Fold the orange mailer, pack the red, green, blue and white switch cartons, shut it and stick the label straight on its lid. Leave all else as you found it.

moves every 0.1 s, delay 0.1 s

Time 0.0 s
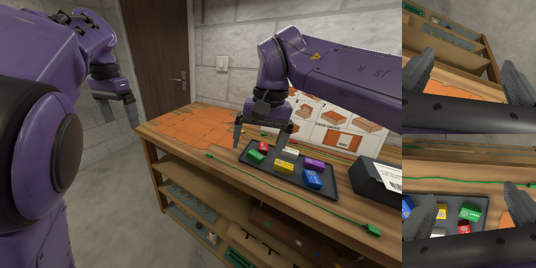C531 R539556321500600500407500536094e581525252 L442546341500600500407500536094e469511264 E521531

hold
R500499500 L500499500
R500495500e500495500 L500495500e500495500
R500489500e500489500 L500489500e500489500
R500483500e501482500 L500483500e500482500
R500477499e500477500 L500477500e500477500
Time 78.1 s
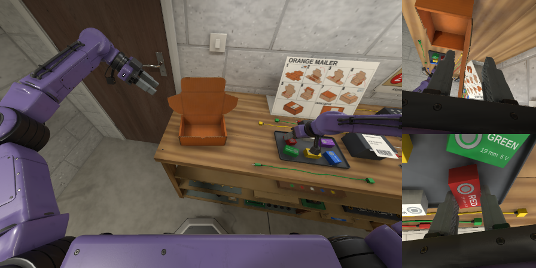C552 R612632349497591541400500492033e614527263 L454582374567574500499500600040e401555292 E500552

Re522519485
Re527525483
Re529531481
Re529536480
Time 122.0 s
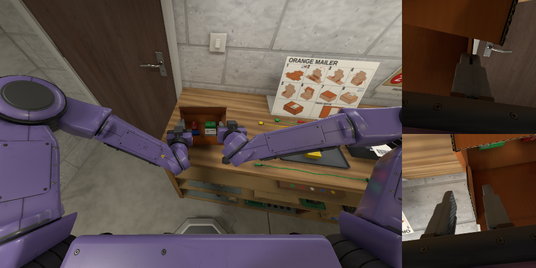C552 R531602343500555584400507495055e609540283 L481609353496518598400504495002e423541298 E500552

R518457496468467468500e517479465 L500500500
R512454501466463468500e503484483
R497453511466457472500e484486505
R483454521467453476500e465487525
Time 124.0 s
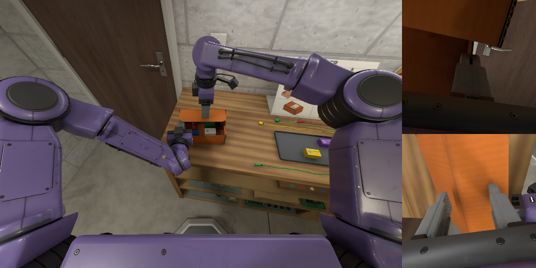C552 R506594351500600509501509400055e577540300 L481610353495517598400504494002e423542298 E500552

R500494495 L501496485e490508501
L496495473498498500500e478519501
L476495473495490499500e459530497
L454495481491482499500e448536490
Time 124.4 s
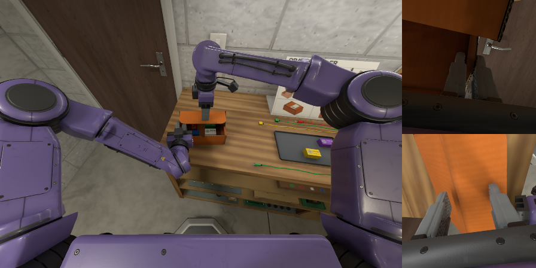C552 R506593349500600510501510400055e577539299 L480608348494518598400504493014e417547298 E500552

L435495489488474500500e448527484
L428495495484474501500e449513475
L438495505477485500500e446504463
L452495517470500498540
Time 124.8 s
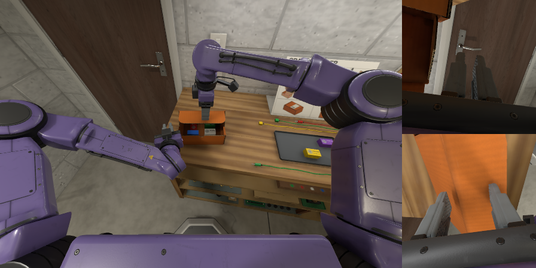C552 R507593349500600510501510400055e578539299 L461607344470532590405501468014e400553291 E500552

L466494527463514495540
L477491533461523492540
L488490537461527489526
L498491541464527485500
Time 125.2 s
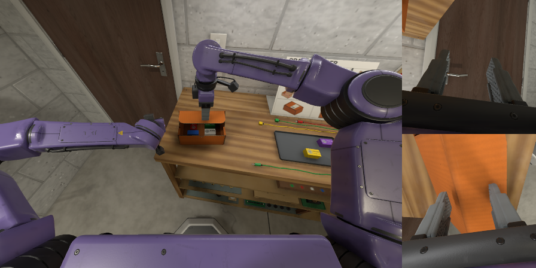C552 R507593349500600510501510400055e578539299 L449606352482567572402494481078e384553276 E500552

L513497547469522482500e512502516
L527502552474517479500e528504535
L537507555476512478500e541510547
L542510554478510479500e551514552
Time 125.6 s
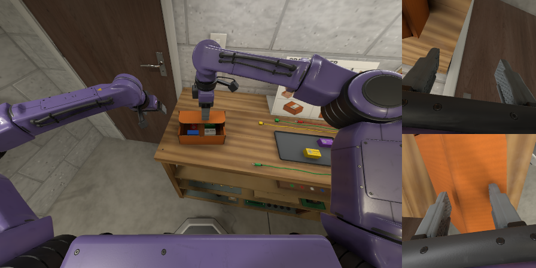C552 R507593349500600510501510400055e578539299 L453605367512589545401511504080e391554284 E500552

L548512546480507483500e558515549
L554513536484504487500e562516545
L561515524487501493500
L567515514490499497500
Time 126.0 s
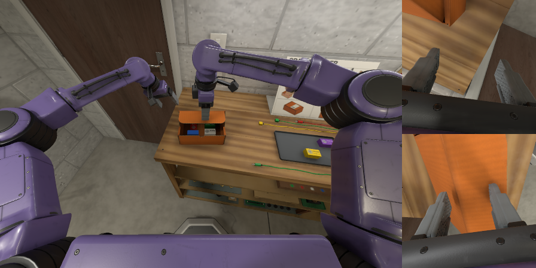C552 R507593349500600510501510400055e577539299 L468608382531592523405531506080e410558299 E500552

L570516508492497501500
L566515506493497502500
L547512503
L527507501
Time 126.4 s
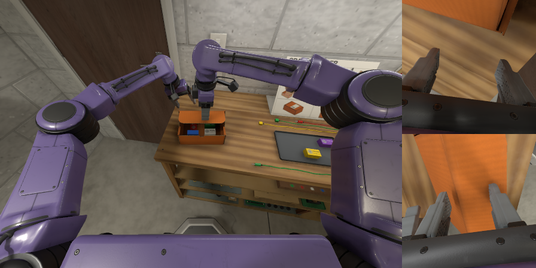C552 R506593349500600510501510400055e577539299 L488612386531594515405532501080e431560306 E500552

hold
hold
hold
hold
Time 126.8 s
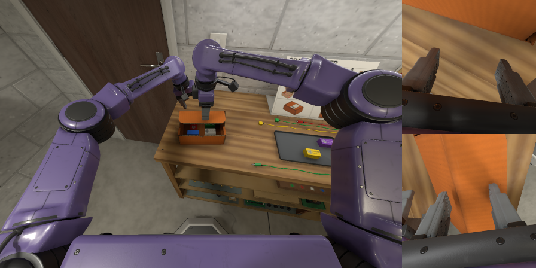C552 R507593349500600510501510400055e577539299 L493614386531594514405531500080e433560306 E500552

hold
L498517497e493508500
R499502501501500500500 L496532492500499500500e486514501
R498509503503500500500 L495538486
R496516505505500500500 L497532483
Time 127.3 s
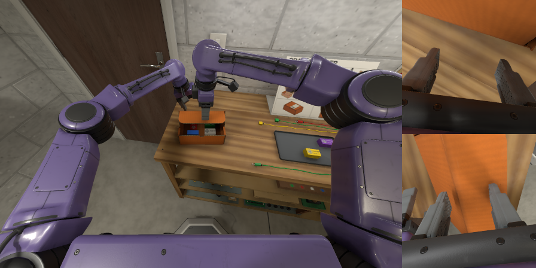C552 R506593349500599510501510401055e577539299 L492620385530594514405531500080e429564306 E500552

R496523508508500500500 L498520486
R498525509509500500500
R499525510508500501500
R500525509506500501500
